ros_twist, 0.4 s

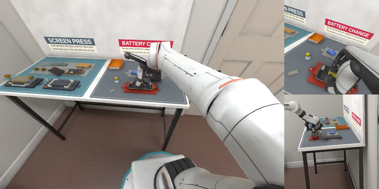R 535 113 51, 8 34 -94, 98 -22 1, 18, tips 24 39 155, 24 93 156, 9 65 88, -14 62 79, -31 59 72. Camera 20 146 457, 70 -9 -71, -12 -99 0

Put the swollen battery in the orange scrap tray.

twist: {linear: {x: 0.182, y: 0.107, z: 0.034}, angular: {x: 0.03, y: 0.27, z: -0.01}}
gripper: {position: 0.003}
thumb: {thumb_x: 0.002, thumb_y: 0.015, thumb_z: -0.005}
index: {index_x: 0.003, index_y: -0.013, index_z: -0.006}
middle: {middle_x: 0.000, middle_y: 0.000, middle_z: 0.000}
ring: {ring_x: 0.000, ring_y: 0.000, ring_z: 0.000}
little: {little_x: 0.000, little_y: 0.000, little_z: 0.000}
